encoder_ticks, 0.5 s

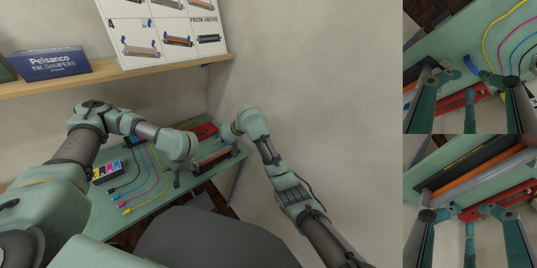R joints 52 1 -37 97 82 -127 19, 570 56 108, 37 39 -85, 8 89 44, 37, tips 0 -27 146, 23 13 146, -23 13 147. L joints 87 39 -99 137 115 -132 104, 401 215 71, 28 30 -91, -74 67 -1, 37, tips 0 27 147, 23 -13 147, -23 -13 147. Torso joints 337. Base. Head 16 42. Camera 107 24 558, 71 20 -67, 27 -96 0
2637,2059,1626,3153,2979,600,2261,37,0,-27,146,23,13,146,-23,13,147,3037,2487,926,3602,3358,547,3231,37,0,27,147,23,-13,147,-23,-13,147,337,0,0,2048,2225,2526

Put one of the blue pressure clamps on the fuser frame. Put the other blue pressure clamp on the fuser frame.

2689,2045,1632,3021,2961,668,1883,38,0,-27,146,23,13,146,-23,13,147,3036,2486,926,3602,3358,547,3231,38,0,27,147,23,-14,147,-24,-13,147,337,0,0,2048,2225,2526
